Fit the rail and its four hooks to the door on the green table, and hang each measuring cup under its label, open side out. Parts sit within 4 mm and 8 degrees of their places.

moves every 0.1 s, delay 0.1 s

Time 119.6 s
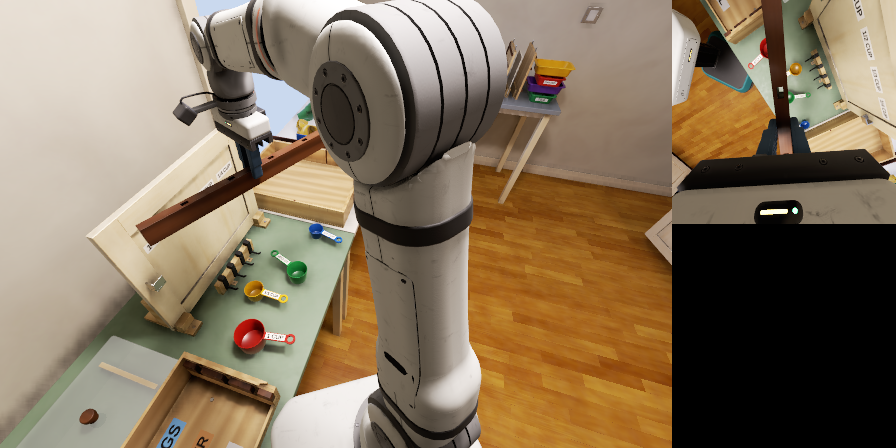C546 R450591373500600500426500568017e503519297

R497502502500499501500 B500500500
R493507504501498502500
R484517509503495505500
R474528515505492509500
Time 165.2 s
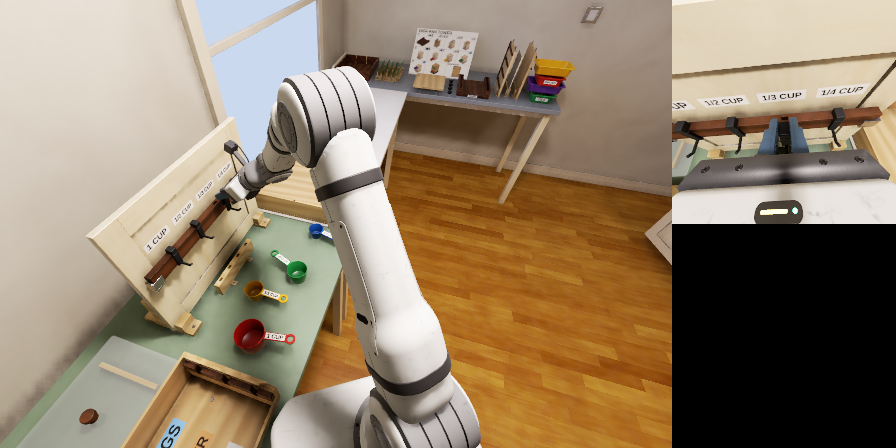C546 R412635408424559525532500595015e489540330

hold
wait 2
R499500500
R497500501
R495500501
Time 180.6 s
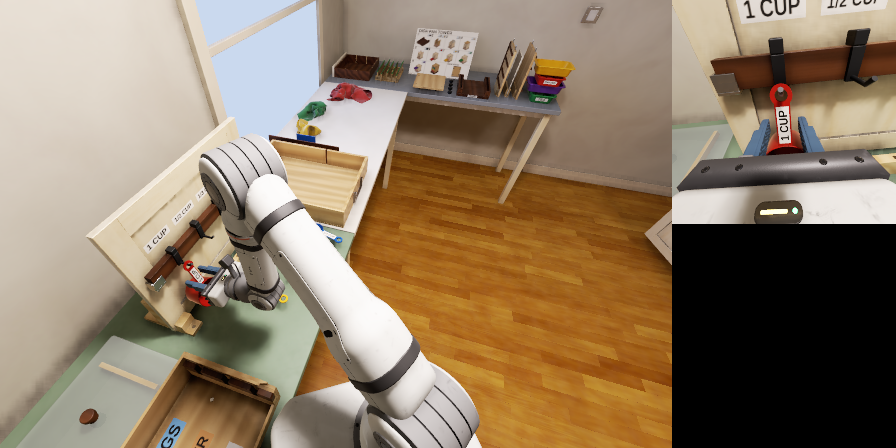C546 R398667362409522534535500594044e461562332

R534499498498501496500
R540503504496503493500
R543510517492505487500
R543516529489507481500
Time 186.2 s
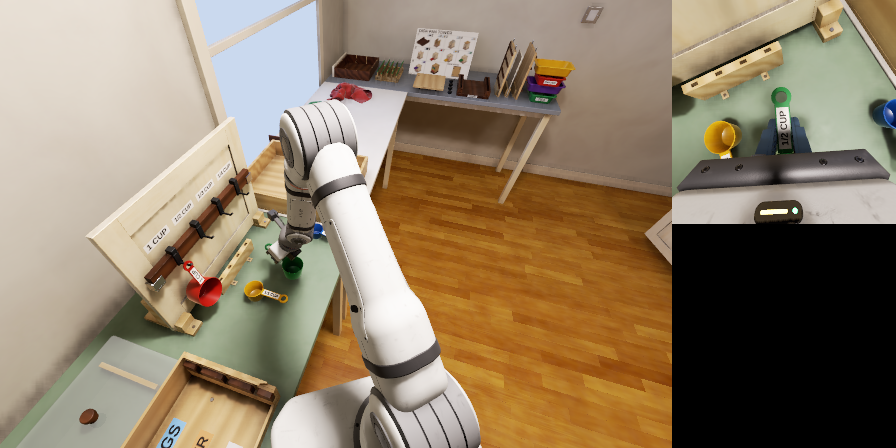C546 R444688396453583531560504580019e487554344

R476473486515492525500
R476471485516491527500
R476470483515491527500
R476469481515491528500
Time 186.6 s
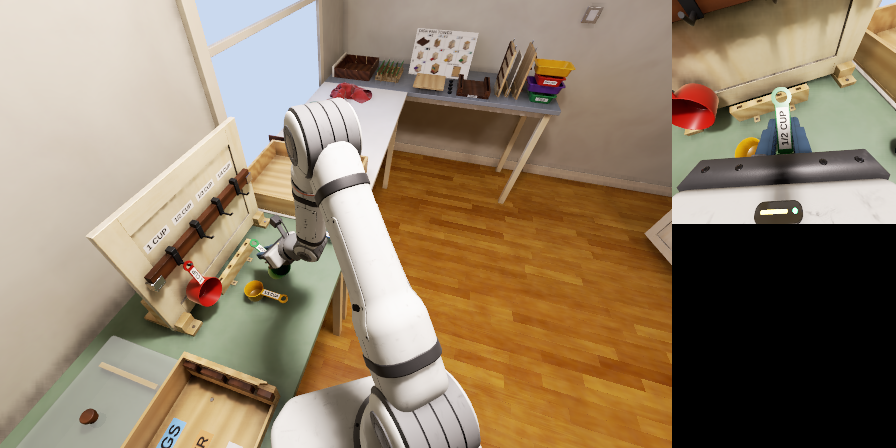C546 R434677390424553538548505587019e487556346

R476469480515491528500
R477471481514491526500
R477475484512492523500
R478482489508494517500
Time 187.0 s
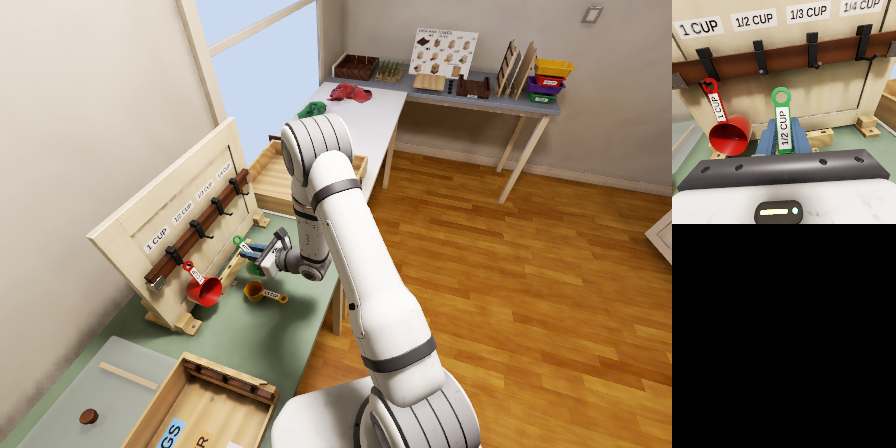C546 R424664382407513536536502593019e483566350

R480490495505496510500
R485495499503497505500
R491498500
hold
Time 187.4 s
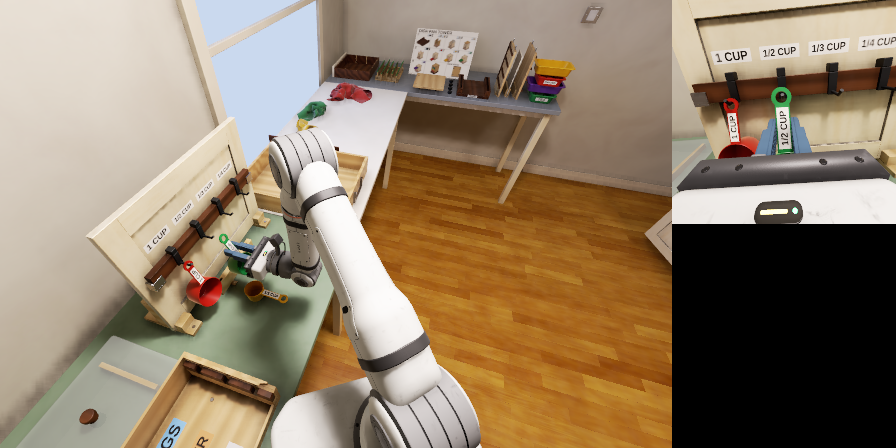C546 R417660381405498531531500595019e479569350

R499500500
hold
hold
hold
R499501500
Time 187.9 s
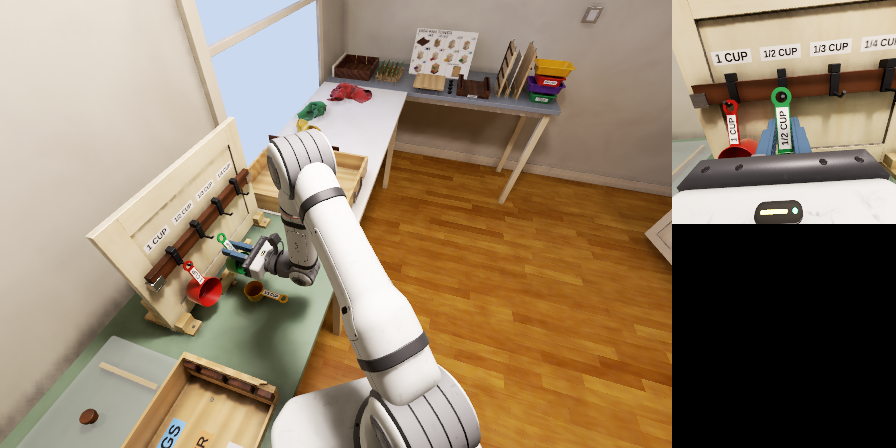C546 R416660381405498531531500595019e478569350

R497501501
R493503503
R490504504
R488505504
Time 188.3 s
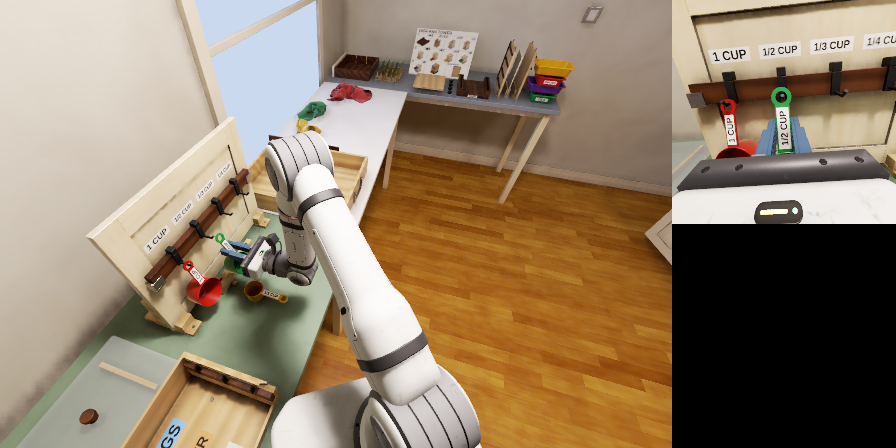C546 R413662382405498531531500595019e477571350

R488505504500501501500
R489505504500501503500
R491505503501500504500
R492504503502501505500
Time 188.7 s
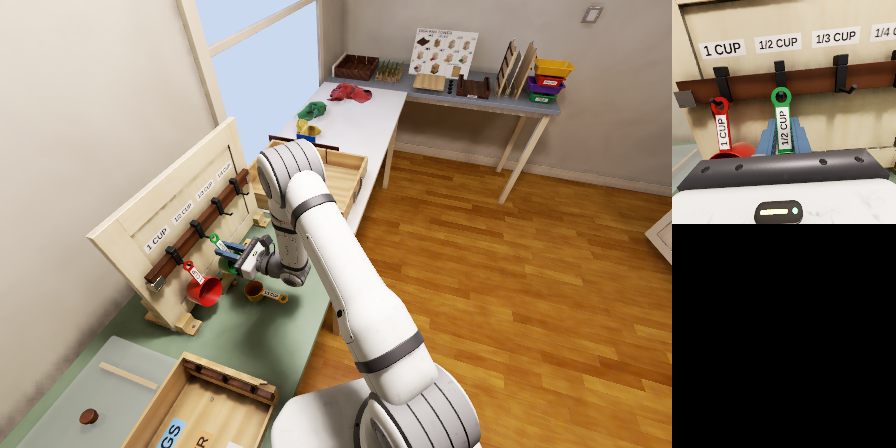C546 R409664384405495531531500595019e473575350

R492503503502501507500
R492502502503501508500
R492501503503502509500
R493500502503502508500
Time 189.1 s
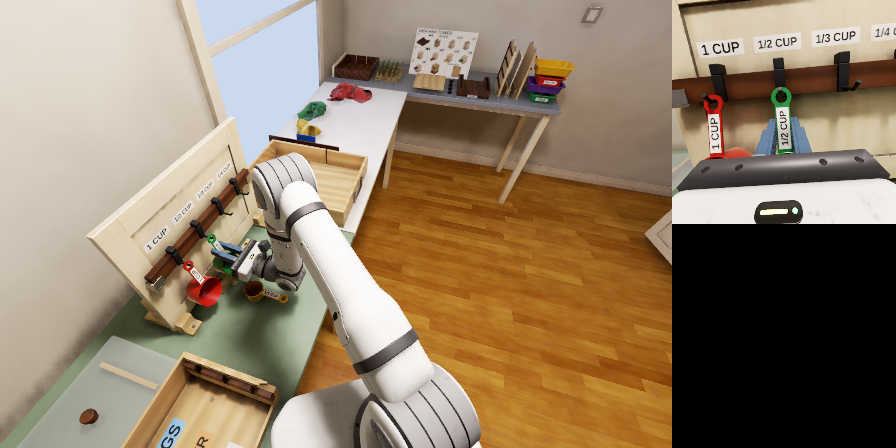C546 R405665385407483533533500594019e469583351

R495501501502502507500
R498503500501501504500
R499503500501500502500
R500503500
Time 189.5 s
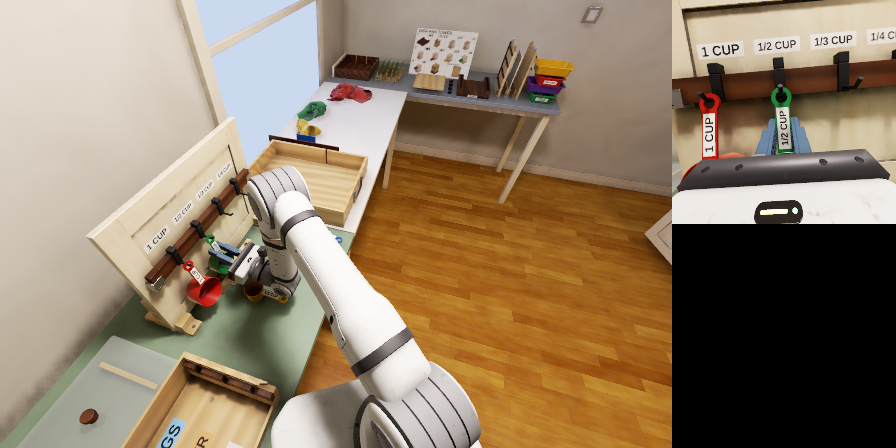C546 R404666385409475533534500594019e466588351

hold
hold
hold
R501503500499500499525
R501504500
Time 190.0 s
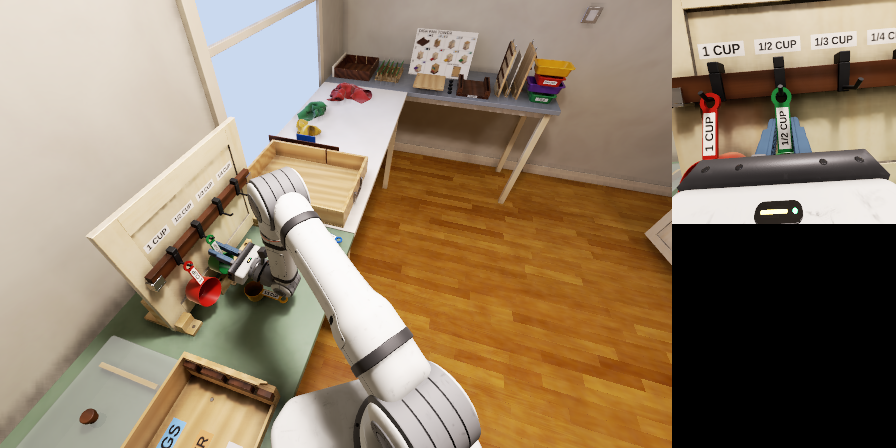C546 R403666386409475533534500594019e466589352

R503504499
R506501498
R515502495
R523504492501500499500
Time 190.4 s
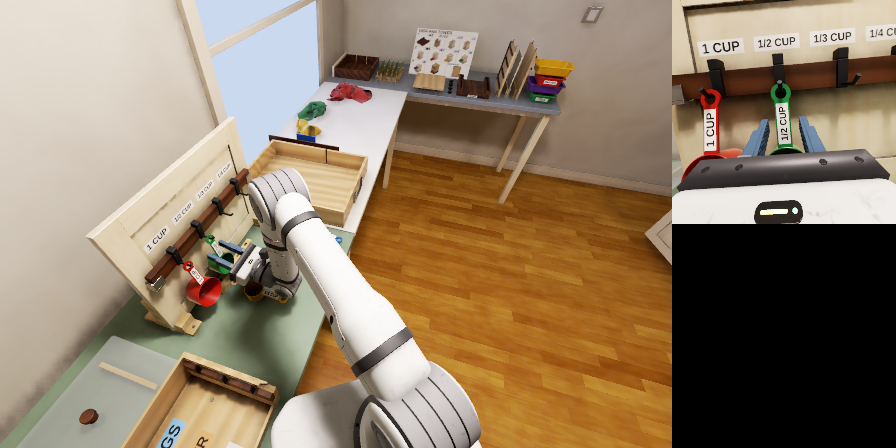C546 R406667385409476533534500594044e468589353

R530504489506498498500
R531503487511495496500
R526503486520491493500
R519503486528487490500
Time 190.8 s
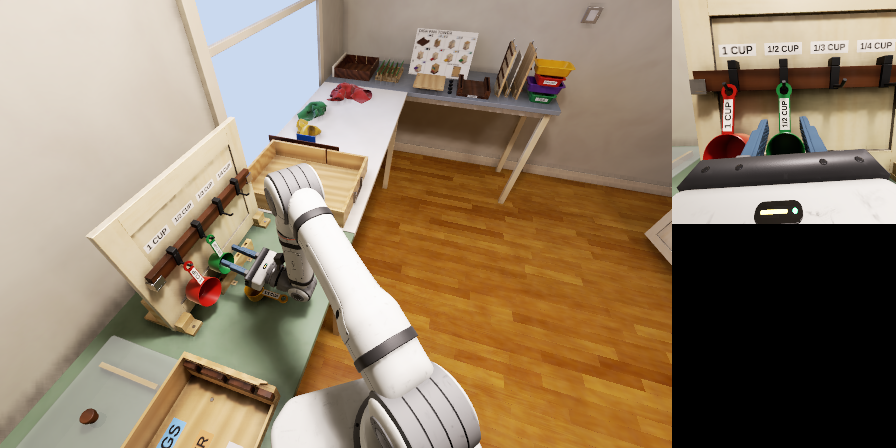C546 R418669380406477526530488595044e477590358

R514504487533485488500
R512506487535484487500
R512507487536483487500
R513508488536483487500
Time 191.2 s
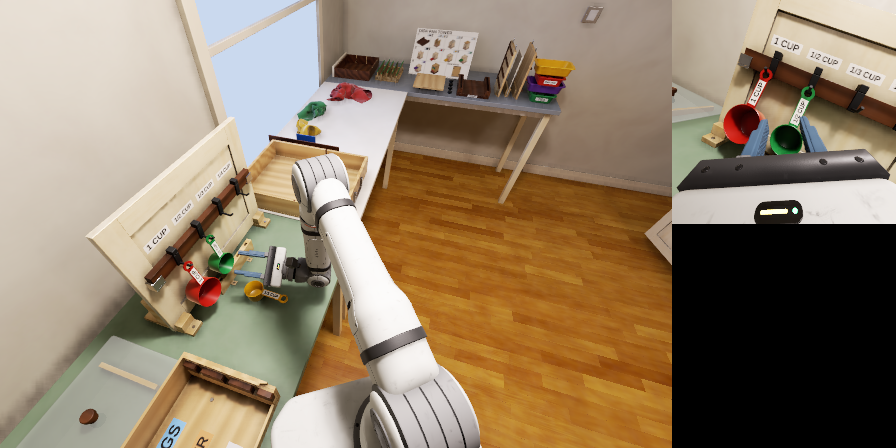C546 R424671374401489496504442581044e488585361

R513508489536484487500
R513509489536484486500
R514510490535484486500
R514510492535484487500
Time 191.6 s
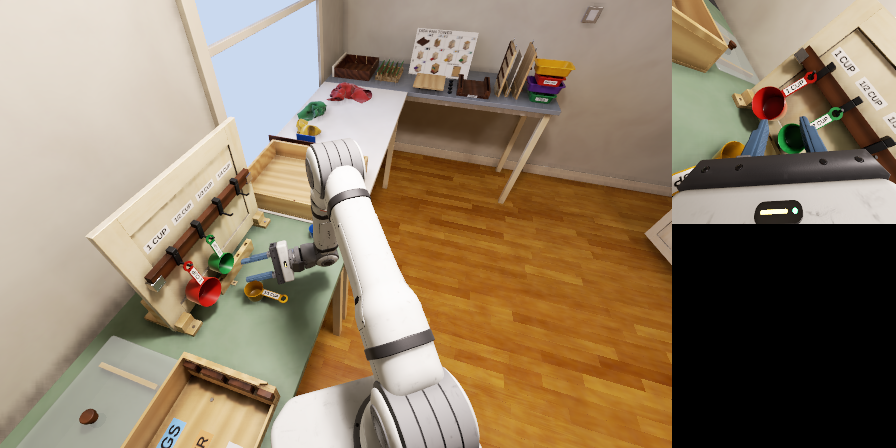C546 R429675369405517474474411538044e493574359

R514509493535484487500
R514509493536484487500
R515509493536484487500
R515509495536484487500
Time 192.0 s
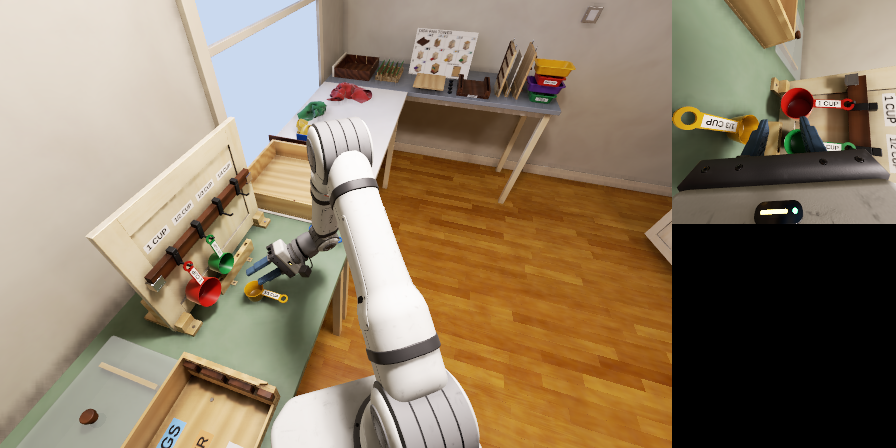C546 R436679367418549470454413482044e493561352

R515508497536484487500
R514507497535485487500
R514506498534486487500
R513506499532486488500
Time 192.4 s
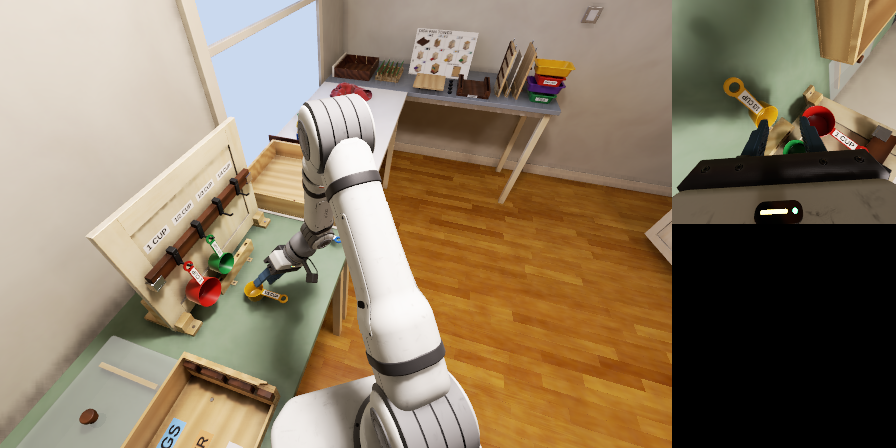C546 R442682365436575486450445433044e491549342

R512505499528487489500
R510504499524489491500
R508505499520491492500
R506507500517492493500
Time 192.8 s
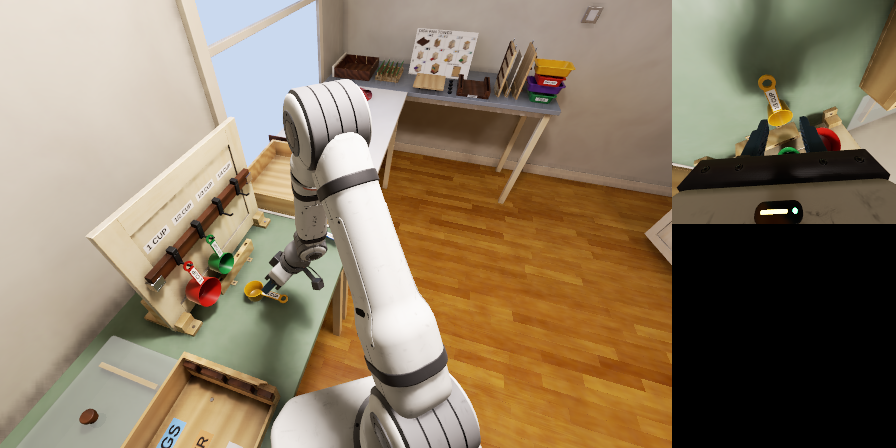C546 R447684365449585508459483410044e488545336

R503512501512495495500
R501515501507497497500
R499512501
R499508501
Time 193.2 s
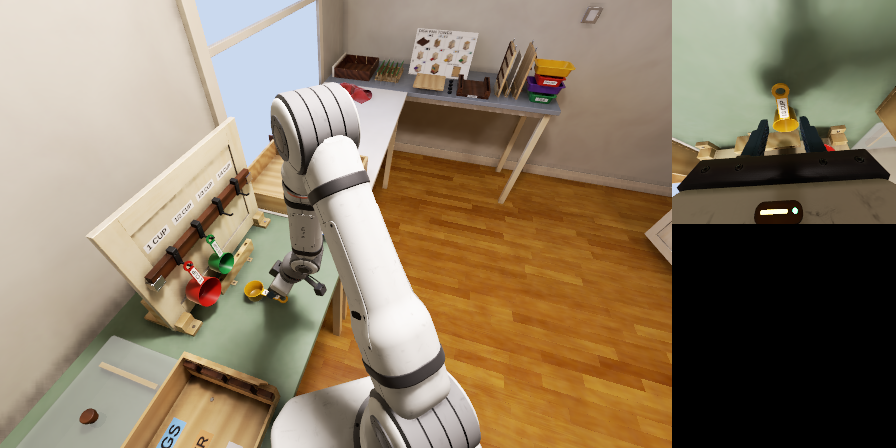C546 R448689365454587517465499406044e485548337

hold
R500501500
hold
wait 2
R499502500500500499500
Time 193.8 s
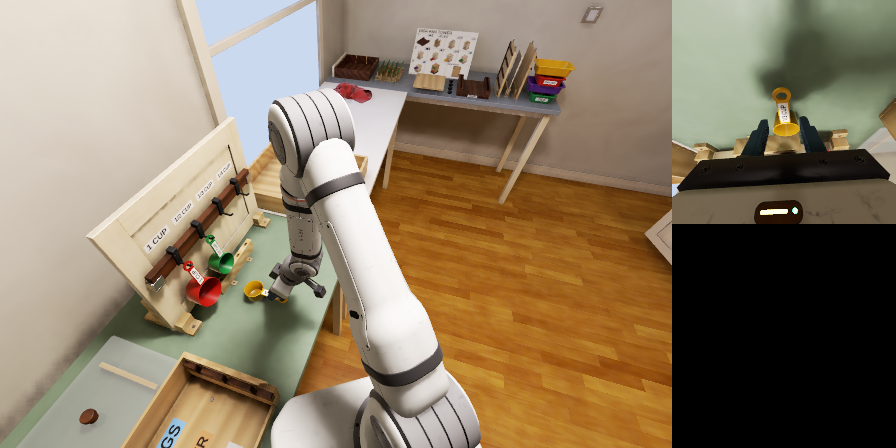C546 R448691365453587517465499406044e484549338

R497505501500500498500
R494512502499499497500
R491518503498499495500
R490521503498499493500
